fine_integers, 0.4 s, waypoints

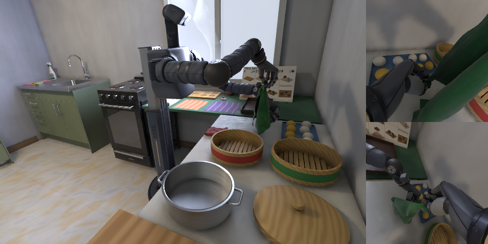R 539 15 280, 0 0 -100, 74 67 0, 0, tips 15 53 119, 24 54 125, 4 51 123, -12 50 122, -28 52 109. L 576 29 87, -16 -75 -65, -98 22 0, 0, tips 15 -44 122, 21 -55 125, 4 -56 124, -13 -53 122, -28 -54 109. Base. Camera 528 -1026 521, -38 84 -39, 92 38 -8
53853,1501,28045,-12710,-28680,23,0,1485,5319,11908,2408,5393,12511,385,5089,12304,-1206,4984,12175,-2764,5158,10921,57629,2879,8703,14874,-18516,6899,0,1504,-4398,12193,2067,-5478,12456,411,-5597,12372,-1290,-5261,12196,-2777,-5434,10927,0,0,0

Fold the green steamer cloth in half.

53864,1456,28029,-12521,-28762,25,0,1879,6764,11066,2019,3915,11847,401,4718,12153,-1206,4977,12176,-2757,5154,10921,57703,3236,8924,14928,-18577,6839,0,1643,-5341,11791,2019,-4670,12154,419,-5443,12294,-1290,-5251,12197,-2771,-5428,10927,2,0,0
